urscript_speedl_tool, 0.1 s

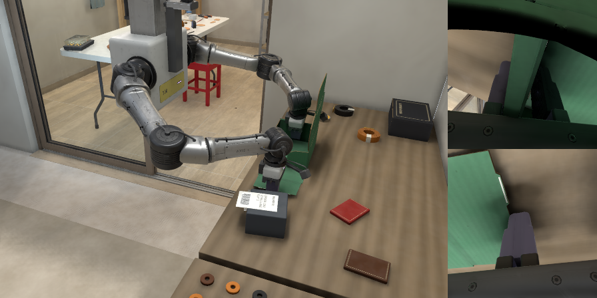R 176 717 1017, 0 100 0, -35 0 -94, 0. L 317 707 1405, 11 95 30, -32 32 -89, 26. Base. Camera 739, 1 49 87, 100 -3 0

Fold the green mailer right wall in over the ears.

speedl(in_tool([-0.005, -0.036, -0.085, 0.00, 0.00, 0.00]), a=5) # right
rq_move(255) # right
speedl(in_tool([0.000, 0.000, 0.000, 0.00, 0.00, 0.00]), a=5) # left
rq_move(206) # left
set_base([0.000, 0.000, 0.00])
